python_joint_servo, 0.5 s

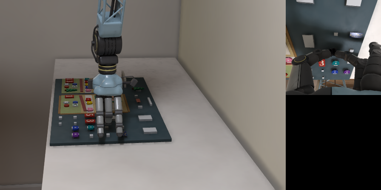R joints 24 78 19 110 69 -22 10, 550 -51 888, 0 -3 -100, -12 -99 3, 10, tips 0 -19 157, 30 112 167, 0 14 159, -30 113 167. Torso joints 901. Camera 249 -1532 1542, 26 90 -34, 96 -27 3
arm.servo_j([0.413, 1.364, 0.329, 1.926, 1.198, -0.380, 0.176])
arm.gripper.move(0.010)
arm.move_thumb(0.000, -0.019, 0.157)
arm.move_index(0.030, 0.112, 0.167)
arm.move_middle(0.000, 0.014, 0.159)
arm.move_ring(-0.030, 0.113, 0.167)
torso.move(0.901)

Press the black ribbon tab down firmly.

arm.servo_j([0.252, 1.371, 0.397, 1.827, 1.485, -0.423, 0.048])
arm.gripper.move(0.011)
arm.move_index(0.030, 0.119, 0.161)
arm.move_middle(0.000, 0.016, 0.159)
arm.move_ring(-0.030, 0.122, 0.159)
